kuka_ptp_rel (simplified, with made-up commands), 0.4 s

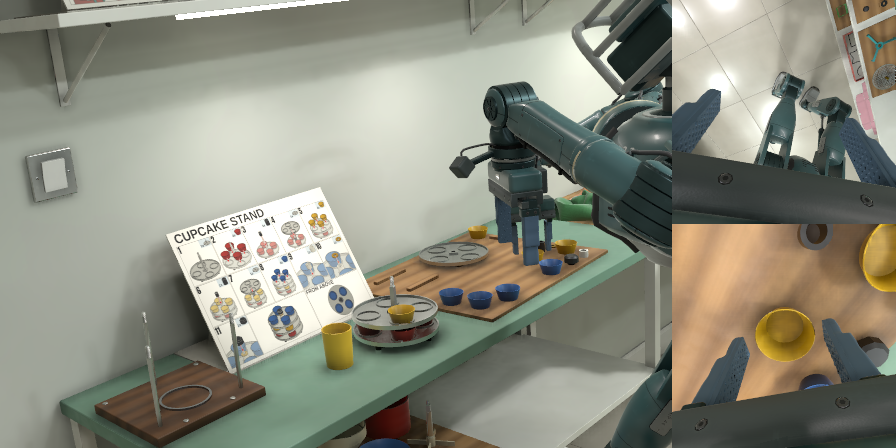R joints 65 110 -89 113 -90 66 -98, 241 -533 47, -1 0 -100, -98 -18 1, 68. L joints 126 68 -93 126 -61 106 -104, 311 268 302, 0 0 -100, 26 -97 0, 110. Torso joints 385. Base. Camera 366 1520 689, 16 -95 -26, -98 -14 -10

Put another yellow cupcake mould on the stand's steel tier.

R: PTP_REL {A1 -0.80, A2 -0.99, A3 -1.38, A4 -0.75, A5 -0.69, A6 -2.06, A7 0.30}
